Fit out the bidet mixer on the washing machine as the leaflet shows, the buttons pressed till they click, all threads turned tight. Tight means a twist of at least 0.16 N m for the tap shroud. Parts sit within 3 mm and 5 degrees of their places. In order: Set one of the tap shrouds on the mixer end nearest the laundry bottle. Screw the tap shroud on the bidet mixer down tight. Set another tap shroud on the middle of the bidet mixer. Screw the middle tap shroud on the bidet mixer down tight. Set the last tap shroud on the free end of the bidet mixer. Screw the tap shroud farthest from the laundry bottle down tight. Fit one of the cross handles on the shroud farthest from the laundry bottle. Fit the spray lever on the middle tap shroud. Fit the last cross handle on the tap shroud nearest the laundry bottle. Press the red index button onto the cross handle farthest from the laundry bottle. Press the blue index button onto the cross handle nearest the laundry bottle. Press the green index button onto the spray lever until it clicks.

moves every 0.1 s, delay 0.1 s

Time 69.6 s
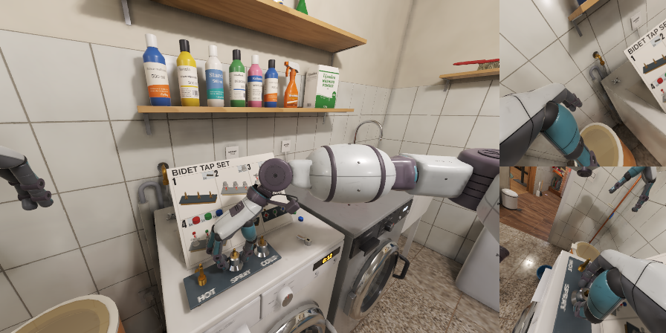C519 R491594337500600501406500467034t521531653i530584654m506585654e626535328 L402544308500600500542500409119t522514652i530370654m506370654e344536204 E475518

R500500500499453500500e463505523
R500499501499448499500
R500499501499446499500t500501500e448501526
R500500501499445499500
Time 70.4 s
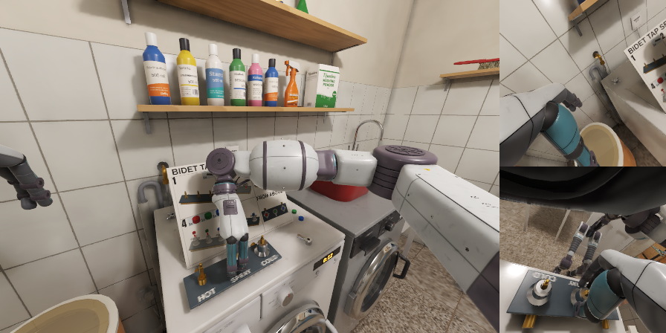C519 R492594337498600500529501404033t522531653i530584654m506585654e592537345 L402544308500600500542500409119t522514652i530370654m506370654e344536204 E475518

R499500500501457498500e464463502 Le500499499
R500499500501470498500e475462498
R500498500501485499500 Le500500499
R501500500500496499500
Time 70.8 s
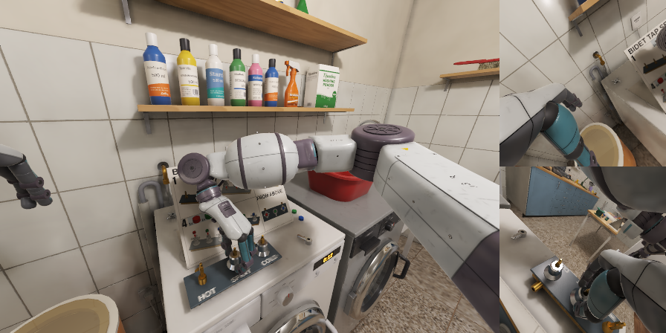C519 R492593338499600500574500433033t522531653i530584654m506585654e578524347 L402543308500600500542500409119t522514652i530370654m506370654e344535205 E475518

R500499501
hold
Ri500498500m500497500
Ri500496500m500496500
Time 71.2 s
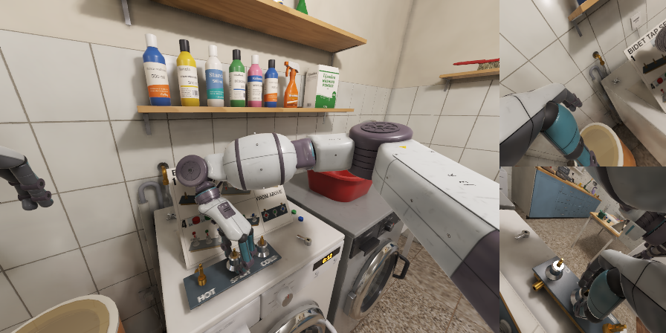C519 R492594338500600499575500434033t522531653i530584654m506585654e576523347 L402544308500600500542500409119t522514652i530370654m506370654e344536204 E475518

R500499500500501500500i500496500m500496500e499491498
Ri500496500m500495500e498486497
R501500500501503500500i500496500m500496500
R500500499500506500500i500495500m500495500
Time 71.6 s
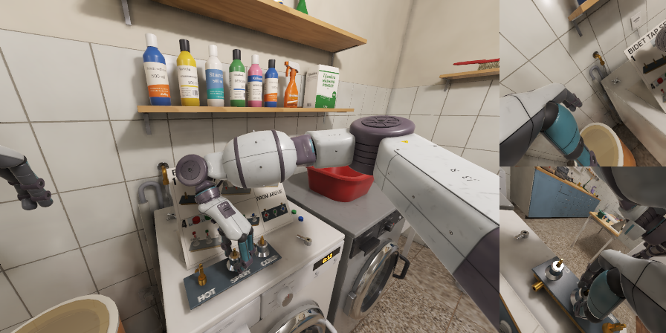C519 R492594338500600500574500433028t522531653i530579655m506579654e576520346 L402544308500600500542500409119t522514652i530370654m506370654e344536204 E475518

R500500499500513500500i500501500m500495500e506500499
R500500500500524500500m500495500
R500500500500536500500t500506499i499496499m500500499
R500501499500547500500t501515497i499489498m500497498
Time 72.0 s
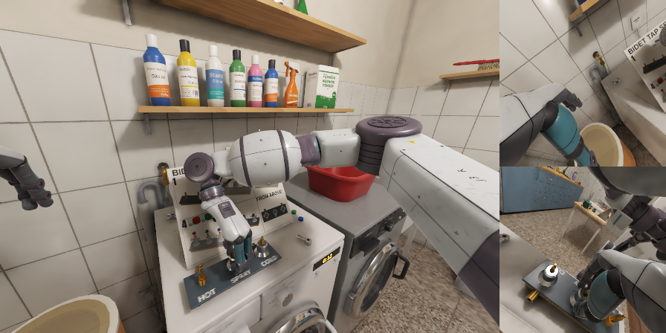C519 R492594338500600500554500416027t521531653i530580655m506576655e579520346 L402544308500600500542500409119t522514652i530370654m506370654e344536204 E475518

R500501499500553500500t502523494i499485495m500494496e545507490
R500500499499555501500t503524493i500484495m500493497e551502485
R500500499499555501500i500486495
R500501499500556501500t505524493e554502478
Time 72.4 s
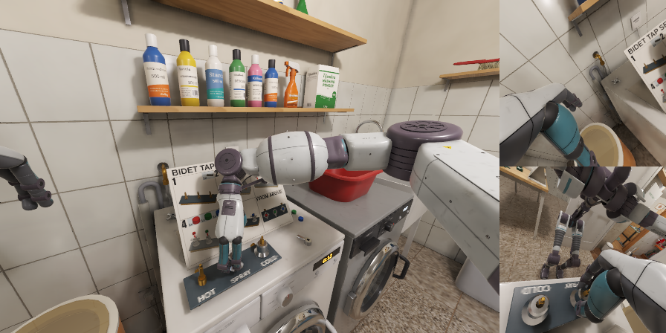C519 R492594337501600500479500402023t519533653i530576654m505576654e595522342 L402544308500600500542500409119t522514652i530370654m506370654e344536204 E475518

R500501499500554501500
R500501499500551501500e547494474
R500501499500548501500
R499501498500541501500
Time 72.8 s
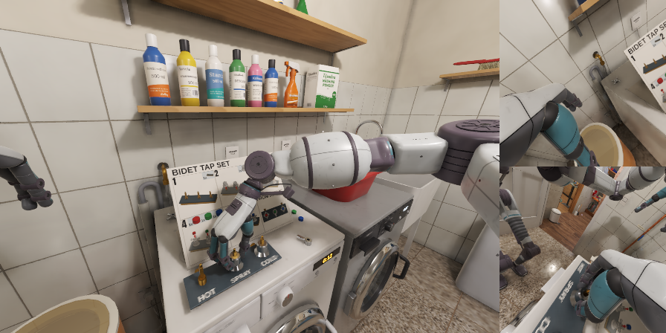C519 R491594337501600500417501445022t519533653i531576654m505576654e616521332 L402544308500600500542500409119t522514652i530370654m506370654e344536204 E475518

R500501498500534501500e519488483
R500501499501531500500
R500501498501530500500e512494489
R500501498500529500500t507523493m501493498e511508494
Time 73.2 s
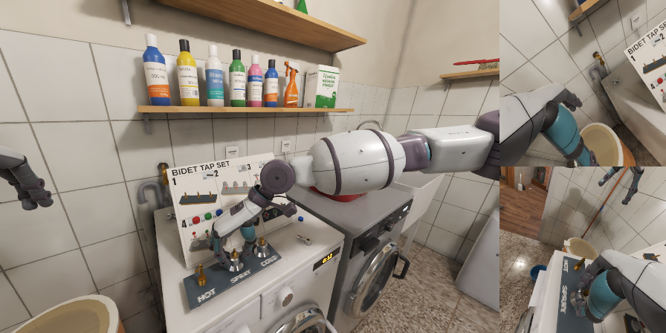C519 R491594337500600500400500493022t519533653i531576654m505576654e625516325 L402544308500600500542500409119t522514652i530370654m506370654e344536204 E475518

R500502499500529500500e508514498
R499502498500529499500e504516502
R499502498500531499500e500517505
R499502498500534499500e496519509
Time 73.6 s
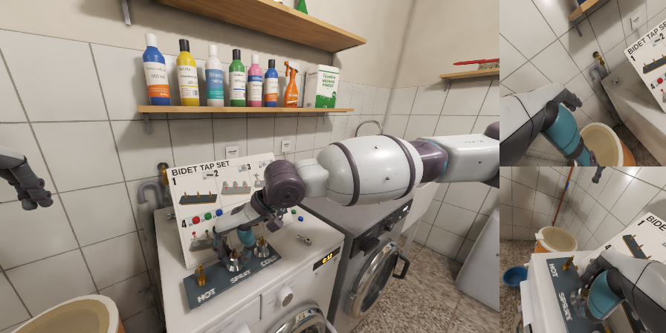C519 R491594337500600500406500535022t520533653i531576654m506576654e629520323 L402544308500600500542500409119t522514652i530370654m506370654e344536204 E475518

R499502498500535499500e488520514
R499502499500538499500
R499502499500541499500
R499502499500544499500e455484523
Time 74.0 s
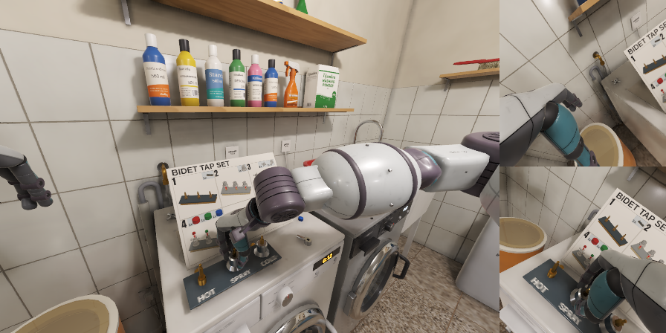C519 R491594338499600500438500578022t521534653i531576654m506576654e624527328 L402544308500600500542500409119t522514652i530370654m506370654e343536204 E475518

R499502499500548498500i498485495
R499502500500550498500e435481526
R499502500500545498500
R499501500500535498500
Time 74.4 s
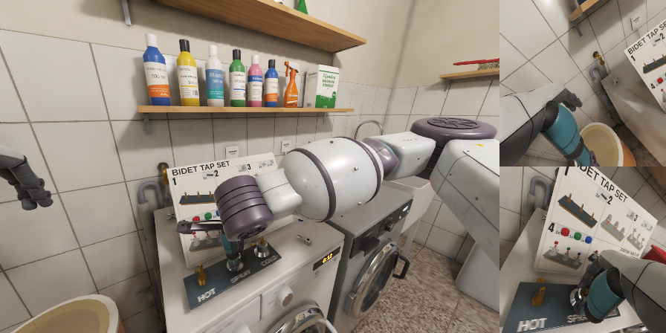C519 R491594338498600500503500600023t521534653i530577654m505576654e604520338 L402544308500600500542500409119t522514652i530370654m506370654e344536204 E475518

R499501500500520498500
hold
hold
hold
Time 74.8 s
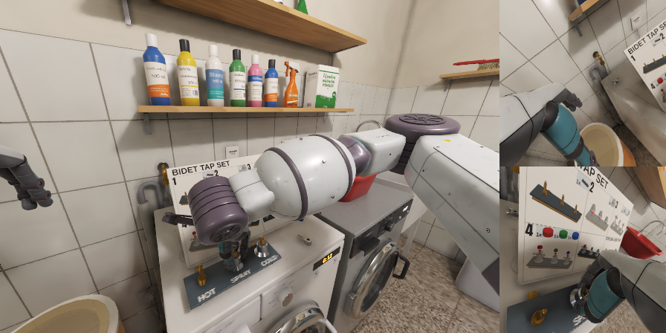C519 R491594338500600501528500596022t521534653i530577654m505576654e592519342 L402544308500600500542500409119t522514652i530370654m506370654e344536204 E475518

Rt504517496i500488496m501495498
R499501500499499500500t501506499i500496499m500498500
R499501500499495500500t500499500i500501500m500501500e505498498
R498502499500489500500
R498502499500479501500i500501500m500502500
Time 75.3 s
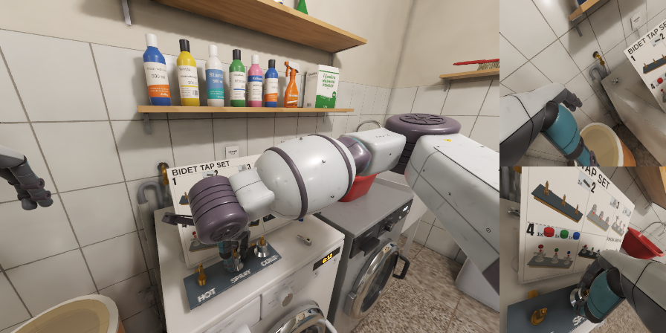C519 R491594338500600500525500597024t521532653i530578655m505576654e593518342 L402544308500600500542500409119t522514652i530370654m506370654e344536204 E475518

R499501499499469501500t500499500m500501500e539509488
R500501499499460501500t500497500i500503500m500503500
R500501498499453501500t500495500i499504500m500504500e558517477
R500501498499453502500t500497500
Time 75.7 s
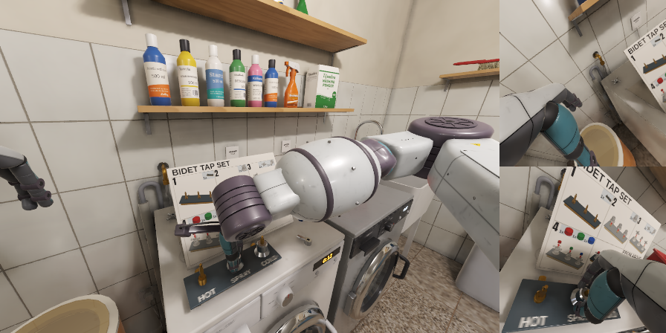C519 R491594338501600500483500598028t521531653i530580655m505579654e606521337 L402544308500600500542500409119t522514652i530370654m506370654e344536204 E475518

R500499499500456503500t501500500i500502500e547510474
R501500500499459502500t500503500i500502500m501503500
R501499500499462502500e528507482
R501500500499465502500i500501500
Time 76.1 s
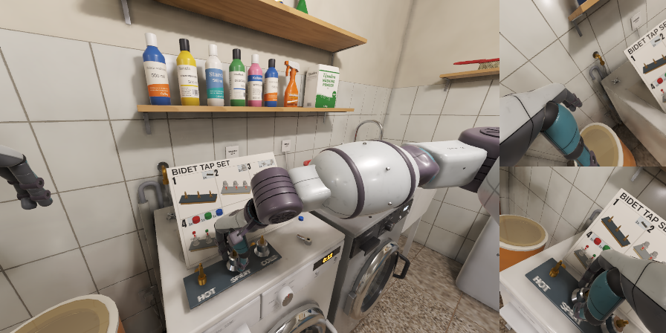C519 R491594337501600500426501567034t521529653i529583655m505583654e624525328 L402544308500600500542500409119t522514652i530370654m506370654e344536204 E475518

R500499500499466502500
R500499500499467502500
R500499500499467501500
R500500500499467501500
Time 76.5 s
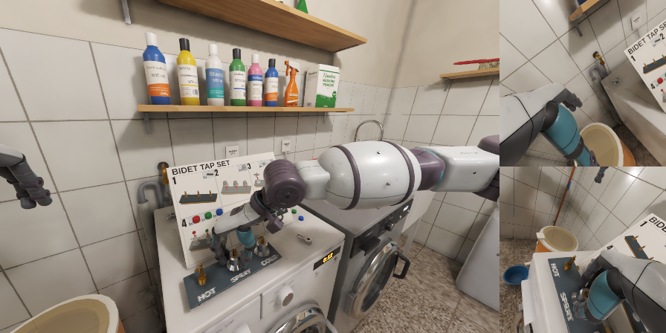C519 R491594337500600501403500523034t521531653i529584655m506585654e630528325 L402543308500600500542500409119t522514652i530370654m506370654e344536204 E475518

R501500501499466501500e491521510
R501500501499464500500
R501501500499463500500
R500500500499459500500e472506519
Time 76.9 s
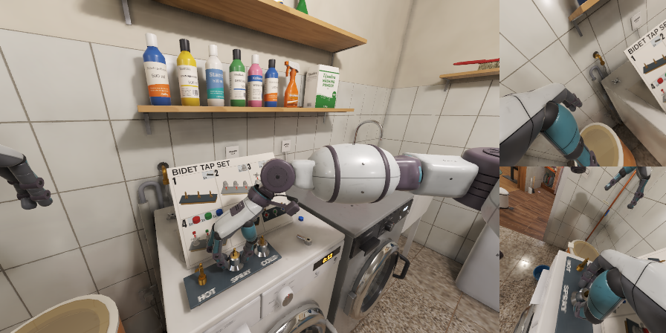C519 R491594337500600501404500473034t521531653i529584655m506585654e626535328 L402544308500600500542500409119t522514652i530370654m506370654e344536204 E475518

R500500500499453500500
R500500500499448500500e453504526
R500501501499445499500
R500499502500444499500e446500524
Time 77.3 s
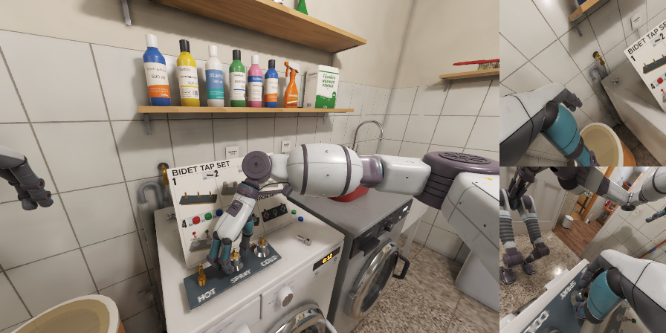C519 R492595337499600500441499419034t521530653i529584655m506585654e613538337 L402544308500600500542500409119t522514652i530370654m506370654e344536204 E475518

R500500501500444499500e446493520
R500499501500444499500e448488516
R500499501501444498500e449490514
R499500501501449498500e456480509 Le500504500
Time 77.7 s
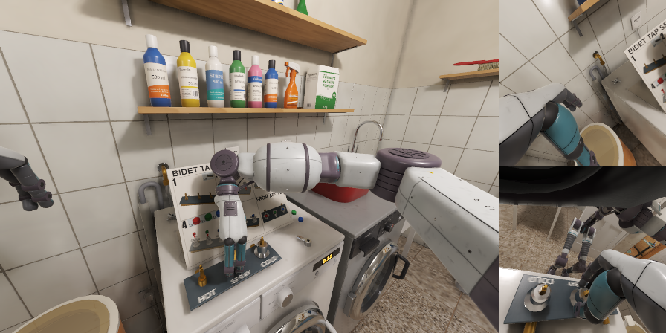C519 R492596338497600499519500402034t521530653i529584655m506585654e592538345 L402545308500600500542500409119t522514652i530370654m506370654e344536204 E475518

R499500501501457498500e465464502 Le500500500
R499497501501470499500e474460498
R501500499501485498500
R501499500501496499500
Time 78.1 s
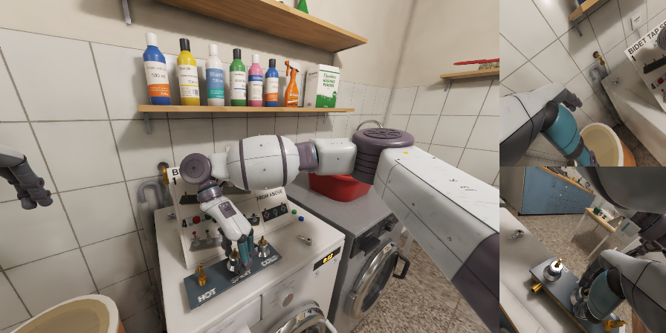C519 R492595338499600499573500431034t521530653i529584655m506585654e578525347 L402544308500600500542500409119t522514652i530370654m506370654e344536204 E475518

hold
hold
Rt500499501i500496500m500498501e498494499
Ri500494500m500496501e497489498
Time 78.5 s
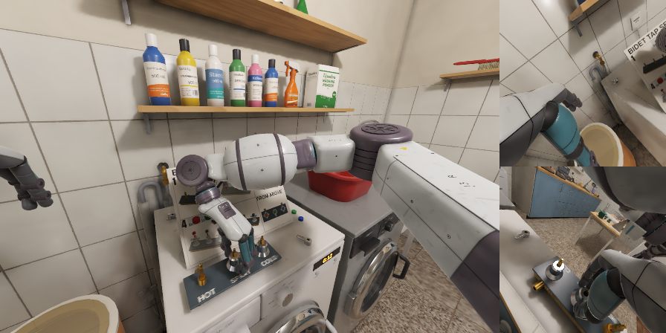C519 R492594338499600500575500434034t521531653i529584655m506585654e576524347 L402544308500600500542500409119t522514652i530370654m506370654e344536204 E475518

R500500500500501500500i500494500m500495500e497489498
R500500500500502500500i500494500m500494500e498491498
R500500500500505500500i500499500m500494500e500493498
R500501500500510500500t500500499m500494499
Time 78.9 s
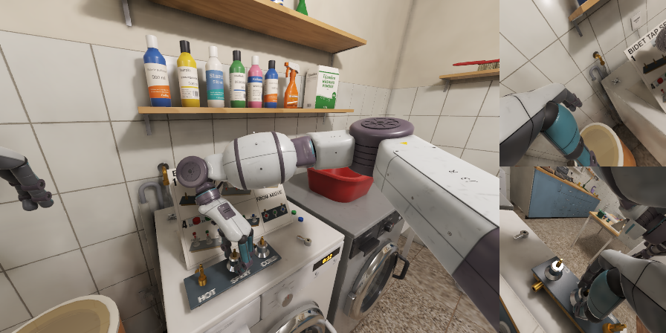C519 R492595338500600500574500433030t521529654i529579655m506579655e576520346 L402544308500600500542500409119t522514652i530370654m506370654e344536204 E475518

R500499500500520500500m500494499
R500500500500531500500t501508499i500494499m500498499e521503497
R500501500500542500500t501510499m500498499
R500501500500551500500i500494499m500498499
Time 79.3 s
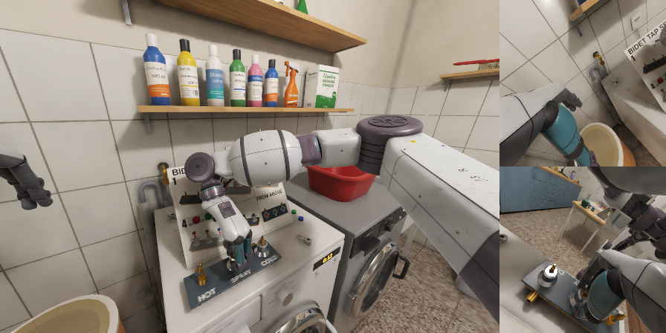C519 R492594337500600500552500415026t521530653i529578655m506575655e580520345 L402544308500600500542500409119t522514652i530370654m506370654e344536204 E475518

R500501499499555501500t501509499i500493498m500497499e550510488
R500501499499556501500t501510498m500496498
R500501499500556501500e553504480
R500501499500555501500t503512497i500493497e553499476
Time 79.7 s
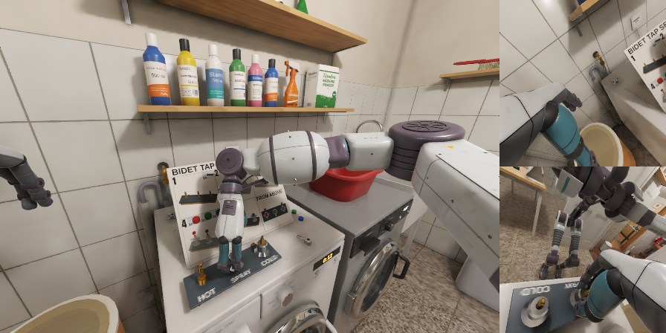C519 R492594337501600500477500403024t520532654i530576655m506575655e599523341 L402544308500600500542500409119t522514652i530370654m506370654e344536204 E475518

R500501499500552501500e548497475
R500501499500550501500t504514497i499492498m500495499e542495475
R500501499500544501500e534491477
R500501499500536502500t504516496i499491497m501495498
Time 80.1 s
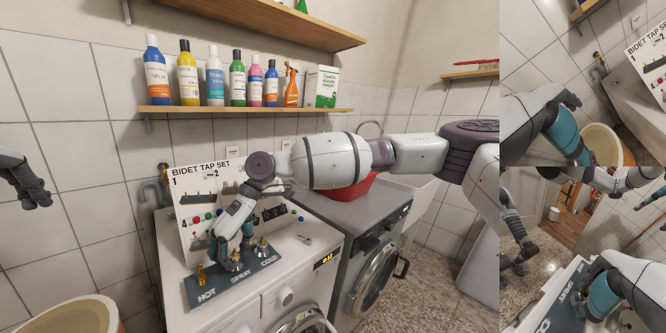C519 R491594337501600500416501446024t520532653i530576654m505575654e618521331 L402544308500600500542500409119t522514652i530370654m506370654e344536204 E475518

R500502499500532501500e518486484
R500502499500530500500t504518496i500490497m501494498e513490488
R500501498500530500500e511501492
R501502498500529500500t504519495i500488496e511510495
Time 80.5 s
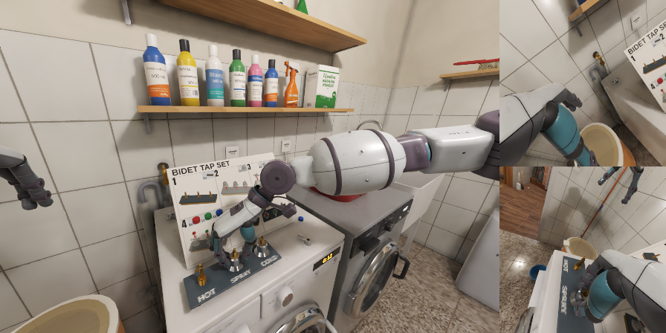C519 R491594337500600500400500493023t520532653i530576654m506576654e626516324 L402544308500600500542500409119t522514652i530370654m506370654e344536204 E475518

R500502498500529500500e507514499
R500502498500530499500t505521495i499487496m500492497e502520504
R500503498500533499500e497521508
R500502499500535499500t506523494i499486495m501491497e492521512
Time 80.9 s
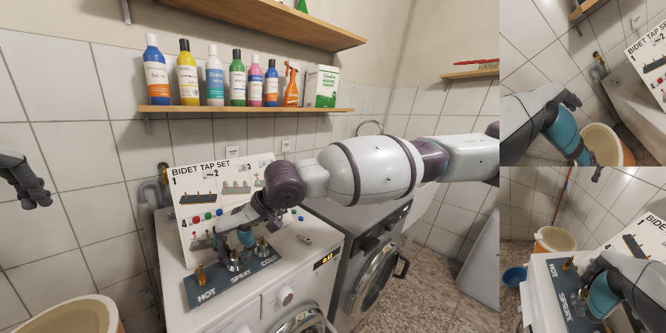C519 R491594337500600500407500536023t519533653i531575655m505576655e629521324 L402544308500600500542500409119t522514652i530370654m506370654e344536204 E475518

R500502499500537499500
R500503499500540499500
R499502499500543499500
R499502499500547498500
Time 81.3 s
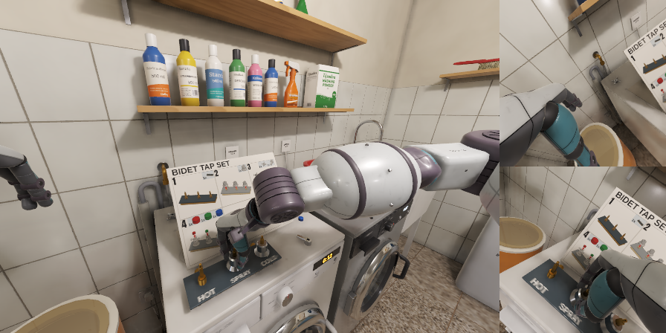C519 R491594338499600500439500579023t521533653i531576655m506576655e622525329 L402544308500600500542500409119t522514652i530370654m506370654e344536204 E475518

R499503499500550498500e436481527
R499502499500547498500
R499502499500539498500
R499502499500526498500
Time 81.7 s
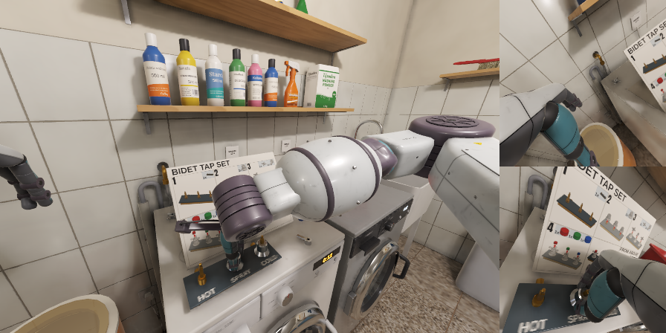C519 R491594338498600500504500600023t521533653i531576655m506576655e601519339 L402544308500600500542500409119t522514652i530370654m506370654e344536204 E475518

R499502499500512499500t505524493i499485494
hold
hold
Rt505522493i499485495
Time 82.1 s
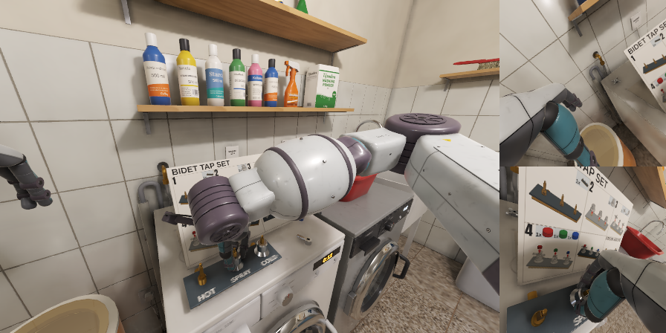C519 R491594338499600501528500596022t521533653i531576654m506576655e592518342 L402543308500600500542500409119t522514652i530370654m506370654e344536204 E475518

Rt502511498i499493498m500496499
R499502500499498500500t500499500i500499500m500499500
R499502500499495500500i500501500m500501500e504498498
R499502499499490500500
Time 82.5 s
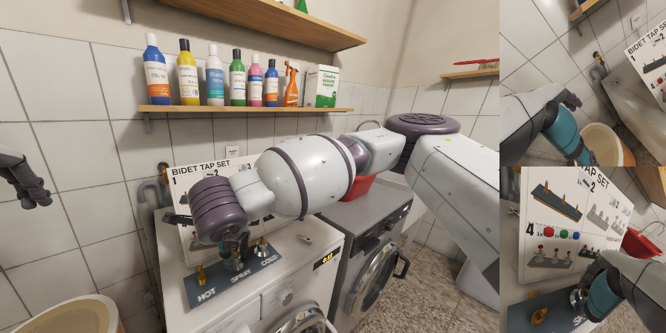C519 R491594338500600500526500597025t521532653i530577655m505576655e592518342 L402544308500600500542500409119t522514652i530370654m506370654e344536204 E475518

R499501499499479501500t500499500i500501500m500502500
R499501499500469501500i500501500m500502500e537508488
R500502499500459501500t500496500i500505500m501505500
R500501498499453501500i500506500m501508500e558517477
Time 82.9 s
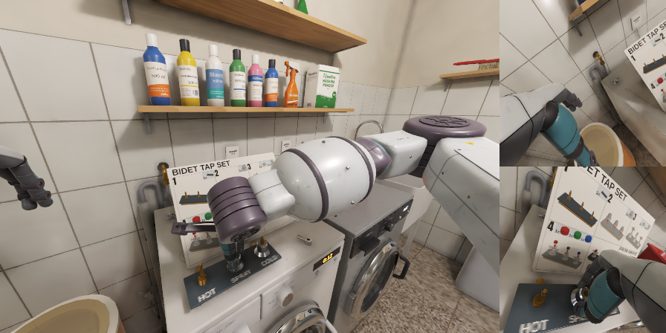C519 R491595338501600500491500600028t521531653i531579655m505579655e601520339 L402544308500600500542500409119t522514652i530370654m506370654e344536204 E475518

R501500498499453502500t501499500
R500499499499456502500t501502500i499502500m500502500e548510475
R501500500499459502500t501503500
R500499500499462502500t500502500e527508483
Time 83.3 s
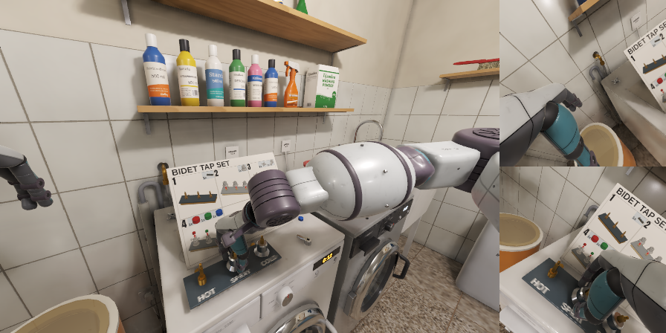C519 R491595337502600500431501573035t521530653i530585655m506586655e621525330 L402544308500600500542500409119t522514652i530370654m506370654e343536204 E475518

R501499500499465502500
R501499500499466502500
R500500500499467502500e508505496
R500499501499467502500e502512501
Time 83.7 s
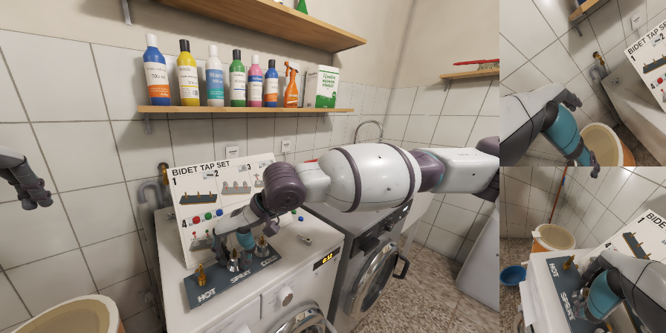C519 R491595337501600500404501529034t521531653i530585655m506585655e629528325 L402544308500600500542500409119t522514652i530370654m506370654e344536204 E475518

R500499501499467501500e498520506
R501500500499466501500
R500500500499464501500
R500500500499463500500
